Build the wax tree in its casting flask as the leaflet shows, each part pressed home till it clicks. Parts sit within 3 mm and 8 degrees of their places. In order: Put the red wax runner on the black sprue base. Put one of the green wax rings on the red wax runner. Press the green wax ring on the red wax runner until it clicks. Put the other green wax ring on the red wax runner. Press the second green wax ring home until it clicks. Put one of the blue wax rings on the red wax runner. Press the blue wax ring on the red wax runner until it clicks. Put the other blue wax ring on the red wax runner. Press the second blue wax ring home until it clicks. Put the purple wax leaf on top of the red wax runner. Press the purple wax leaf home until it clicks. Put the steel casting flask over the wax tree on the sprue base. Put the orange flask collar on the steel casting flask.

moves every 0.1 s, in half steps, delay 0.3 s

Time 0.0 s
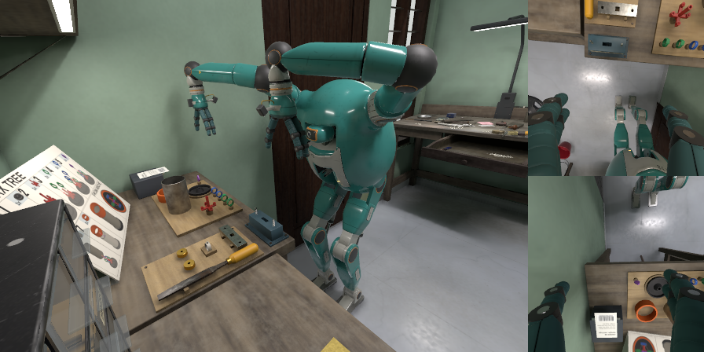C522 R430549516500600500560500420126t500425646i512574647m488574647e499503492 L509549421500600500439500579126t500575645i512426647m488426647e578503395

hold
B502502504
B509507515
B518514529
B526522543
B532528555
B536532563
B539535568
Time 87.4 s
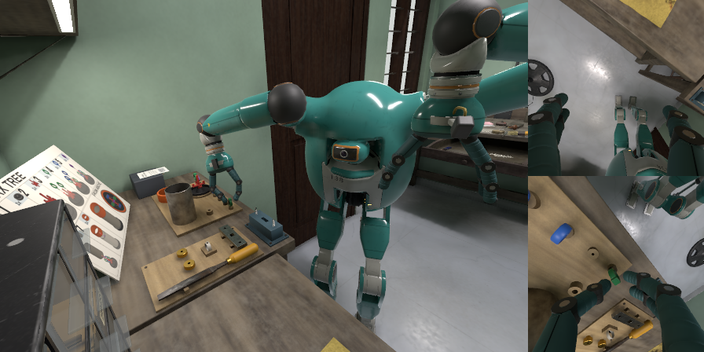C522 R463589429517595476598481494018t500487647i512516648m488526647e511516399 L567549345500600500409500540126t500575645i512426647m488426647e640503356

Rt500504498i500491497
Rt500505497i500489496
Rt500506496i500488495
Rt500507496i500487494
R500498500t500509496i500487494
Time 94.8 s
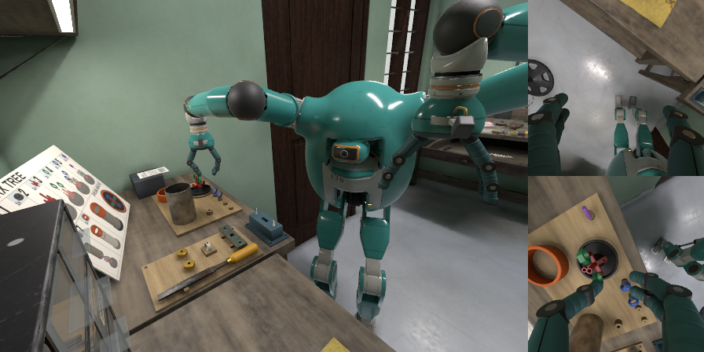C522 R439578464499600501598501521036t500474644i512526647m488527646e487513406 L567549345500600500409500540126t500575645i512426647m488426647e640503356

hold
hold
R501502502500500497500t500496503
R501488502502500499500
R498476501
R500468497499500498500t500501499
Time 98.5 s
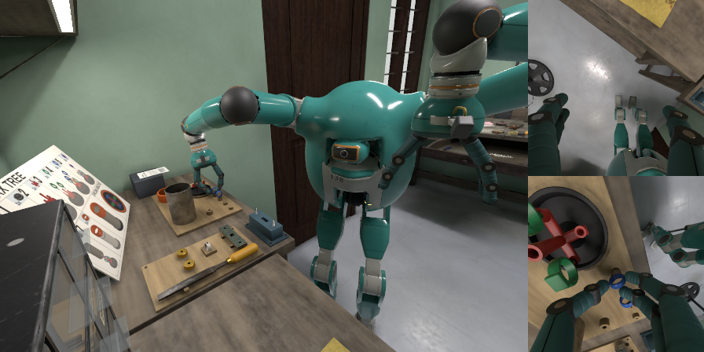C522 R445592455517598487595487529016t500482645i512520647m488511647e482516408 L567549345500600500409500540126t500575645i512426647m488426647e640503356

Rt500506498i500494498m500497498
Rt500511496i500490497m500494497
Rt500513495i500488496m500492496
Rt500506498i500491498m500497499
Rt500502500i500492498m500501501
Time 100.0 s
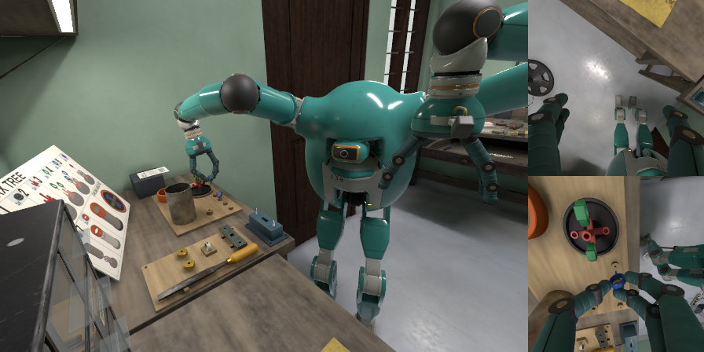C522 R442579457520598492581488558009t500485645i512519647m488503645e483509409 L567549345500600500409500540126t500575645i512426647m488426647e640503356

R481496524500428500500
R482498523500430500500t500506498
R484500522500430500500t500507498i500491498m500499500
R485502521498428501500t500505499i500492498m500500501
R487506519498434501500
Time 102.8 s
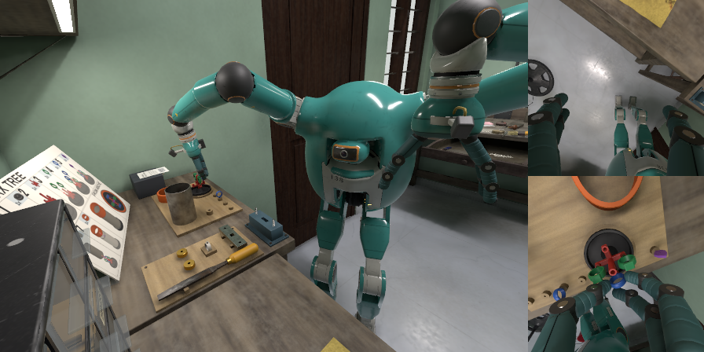C522 R434582469514598517471488595008t500485645i512519647m488502645e481502414 L567549345500600500409500540126t500575645i512426647m488426647e640503356

Rt500500501i500499500
Rt500498500i500502500m500502500
Rt500497500i500503500m500503500
Rt500496499i500504499m500505500
Rt500492500i500507500m500513501
Rt500490500i500509499m500521501
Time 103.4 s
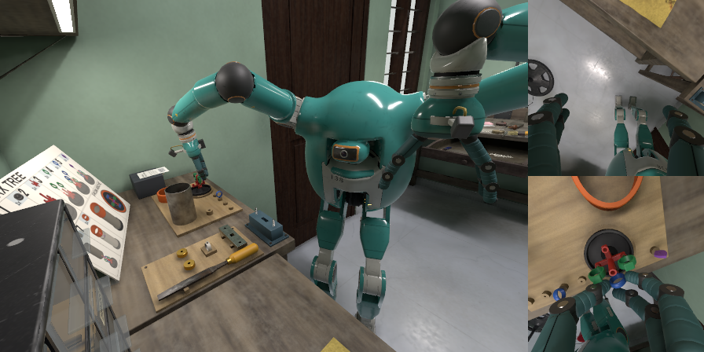C522 R434582469514598517471488595010t500484646i512520648m488502645e481502414 L567549345500600500409500540126t500575645i512426647m488426647e640503356

Ri500505499m500519501
Ri500500499m500513501
hold
Ri500498500
hold
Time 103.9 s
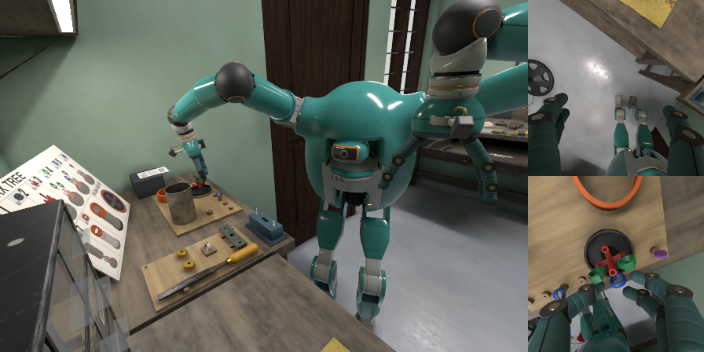C522 R434582469514598516471488595033t500474645i512529647m488520646e481502414 L567549345500600500409500540126t500575645i512426647m488426647e640503356

R500498500m500501500
hold
R500492503
R499482506
R497476510497500502500
R495474514495502506500
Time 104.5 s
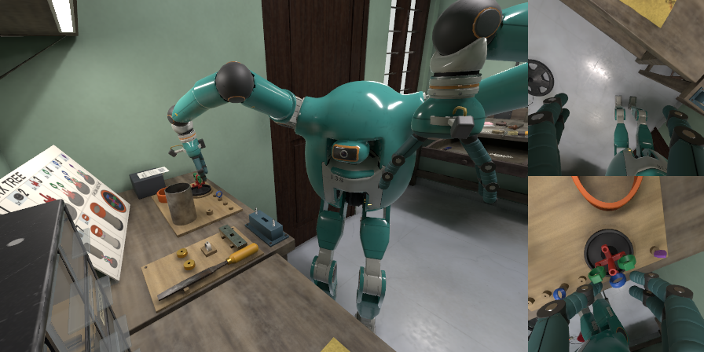C522 R434582469514598516471488595037t500472645i512527646m488526647e481502414 L567549345500600500409500540126t500575645i512426647m488426647e640503356

R491480521488502511500
R485492531479502518500
R486498532479502518500
R492500523487502512500
R495500511495502506500
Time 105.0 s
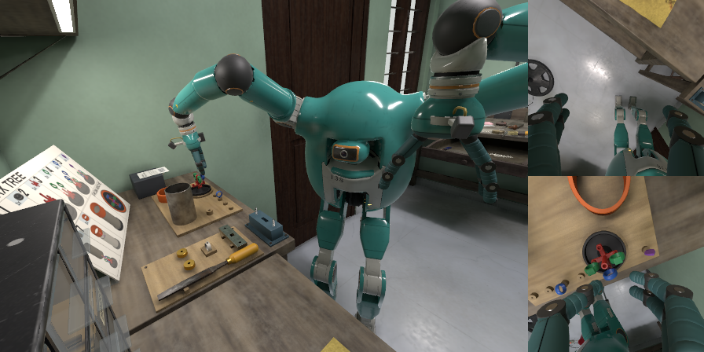C522 R433576472509599512472491596037t500472645i512527646m488526647e480497417 L567549345500600500409500540126t500575645i512426647m488426647e640503356

R500500503
R500500500500500500500
hold
hold
hold
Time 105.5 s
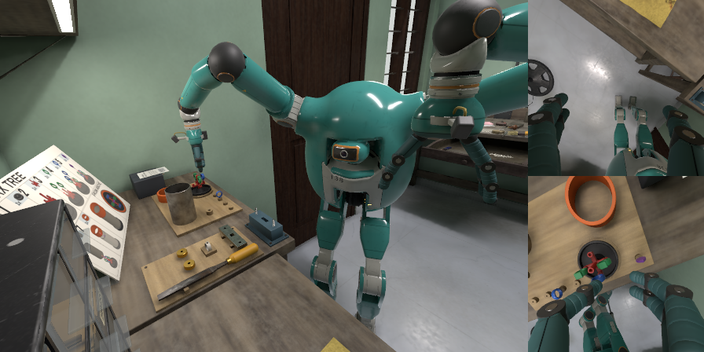C522 R430576477499600500474500597037t500472645i512527646m488526647e476490424 L567549345500600500409500540126t500575645i512426647m488426647e640503356

R500504500
R501506502499498498500
R501508502
R500508500
R500508500
R500510500
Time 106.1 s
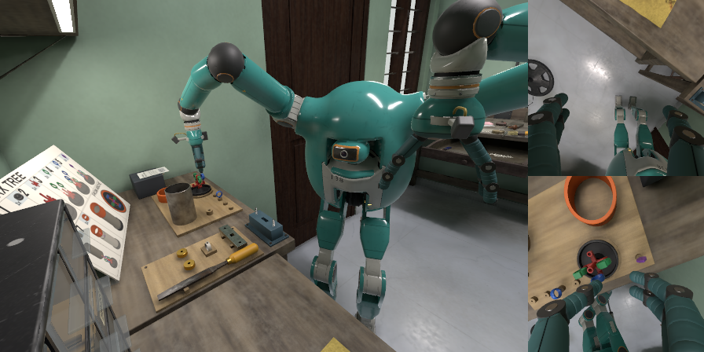C522 R431577477500600500473500596037t500472645i512527646m488526647e475490424 L567549345500600500409500540126t500575645i512426647m488426647e640503356

R500512500
R500516500
R500518500t500499501
R501518502
Rt500498502
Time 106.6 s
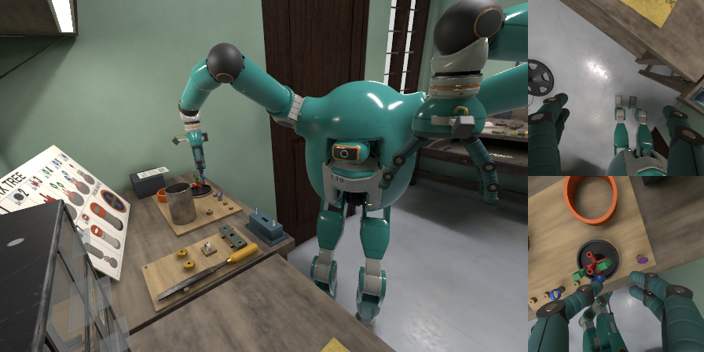C522 R431578477500600499473501596036t500474645i512527646m488526647e475491425 L567549345500600500409500540126t500575645i512426647m488426647e640503356

hold
hold
hold
Rt500498502
R500510500t500497503
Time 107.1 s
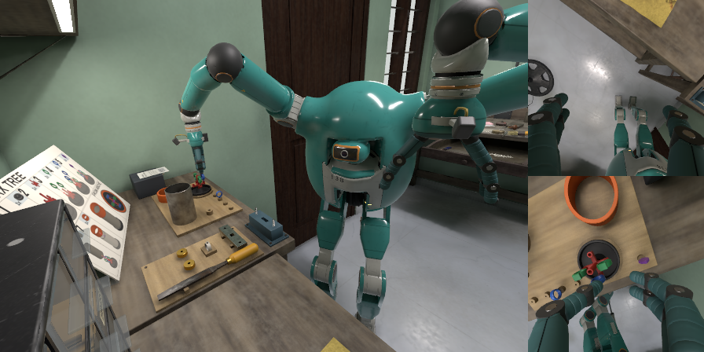C522 R431579477500600498473502596036t500473644i512527646m488526647e474490425 L567549345500600500409500540126t500575645i512426647m488426647e640503356

R500496500503500500500
R500484500500500500500
R500470500
R506468491502516499500t500501499
R516480474502544493500t500502498
R525494459502564489500
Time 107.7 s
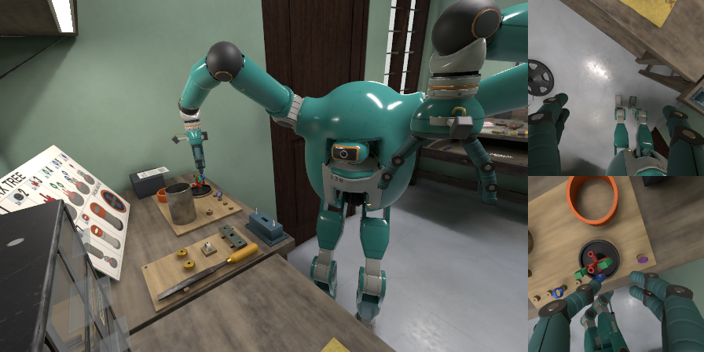C522 R431576477500600497473503596039t500470647i512527646m488526647e475489426 L567549345500600500409500540126t500575645i512426647m488426647e640503356

R531502450501572487500
R535506447501574487500
R537508446502574486500
R537510443502576486500
R537510443501574487500
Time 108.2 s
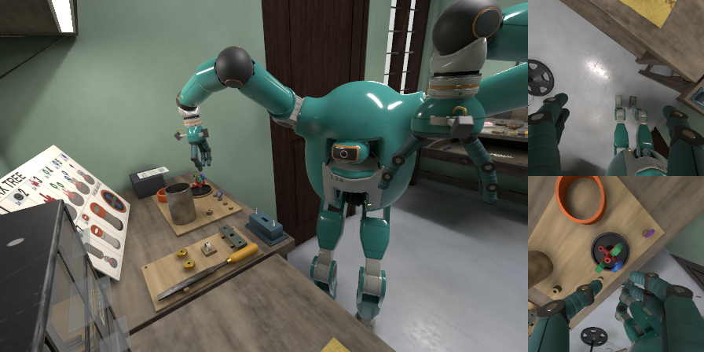C522 R437573468507600497522501598037t500472646i512527646m488526647e481494418 L567549345500600500409500540126t500575645i512426647m488426647e640503356

R537516446501574487500
R535522447501576487500
R528528457502568489500
R519534469501554492500
R513536483500536493500
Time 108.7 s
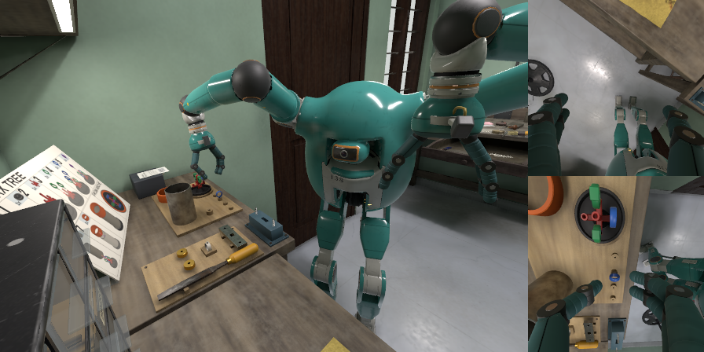C522 R447576452515599491580494560037t500472645i512527646m488526647e491502408 L567549345500600500409500540126t500575645i512426647m488426647e640503356

R505530494499516496500
R502520499500506500500
R500508500
R500502500
hold
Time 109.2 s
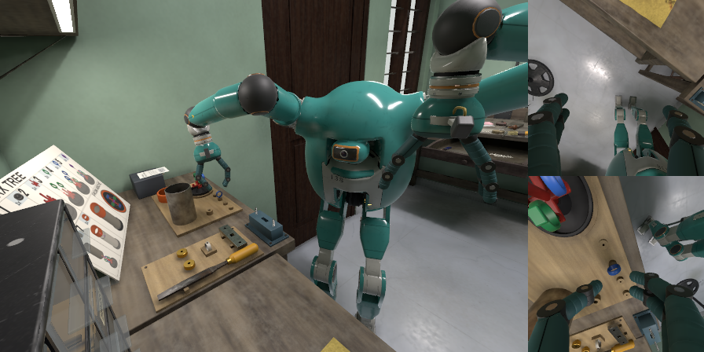C522 R451585446517598486595488528037t500472645i512527646m488526647e494510404 L567549345500600500409500540126t500575645i512426647m488426647e640503356

hold
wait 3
R499516498t500505500i500496500m500495500
R496532498499500498500
R497534500t500505500i500496500m500495500
R500528500t500505500i500496500m500495500
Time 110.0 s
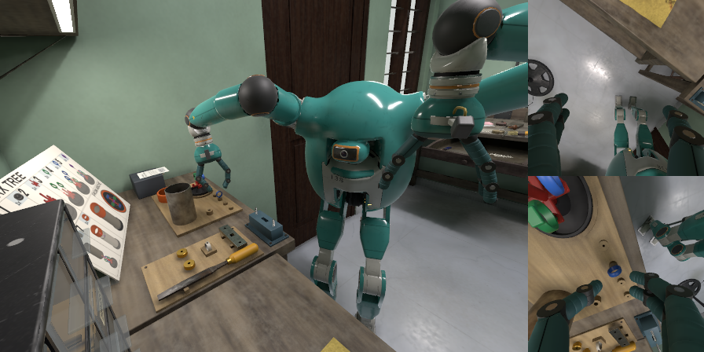C522 R451585446516598486595489528037t500472645i512527646m488526647e494511404 L567549345500600500409500540126t500575645i512426647m488426647e640503356

R500516500t500505500i500496500m500495500
Rt500505500i500496500m500495500
Rt500505500i500496500m500495500
Rt500505500i500501500m500495500
Rt500505500i500501500m500495500
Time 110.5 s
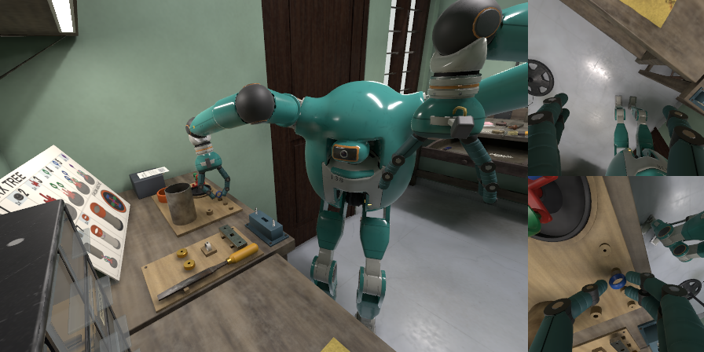C522 R451592446517598486595488528023t500480645i512521646m488519647e492515404 L567549345500600500409500540126t500575645i512426647m488426647e640503356

Rt500499500m500495500
Rt500498500m500495500
Rm500495500
R499500498m500495500
R497500500m500495500
